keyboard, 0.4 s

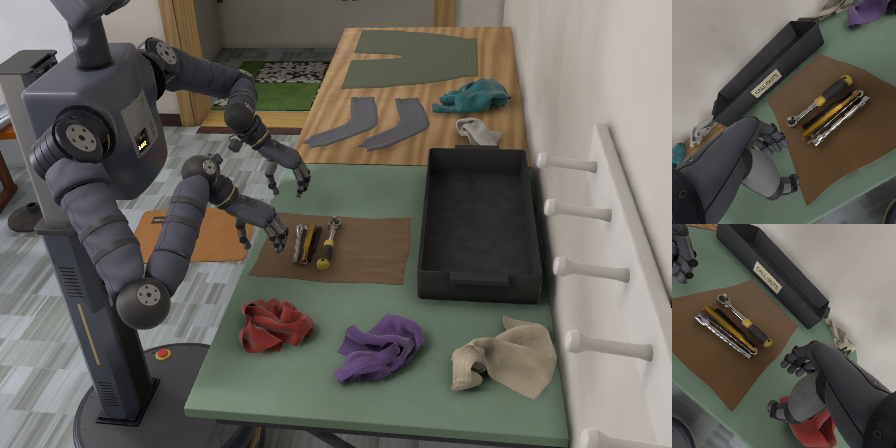R -219 908 1308, 0 100 0, 100 0 2, 53, tips 15 15 124, 21 84 126, 4 82 125, -13 84 122, -28 91 109. L -179 927 1561, 0 100 0, -98 0 20, 44, tips 15 -18 124, 21 -77 125, 4 -77 126, -13 -77 121, -28 -79 109. Base. Camera 1019, -3 55 83, 100 6 0

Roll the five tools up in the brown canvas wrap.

R> a3 f14 w21 x16 index 0 -7 0 middle 0 -6 0 ring 0 -8 0 little 0 -14 0 L> a6 f11 w1 e2 x6 thumb 0 -3 0 index 0 3 0 middle 0 1 0 ring 0 1 0 little 0 1 0
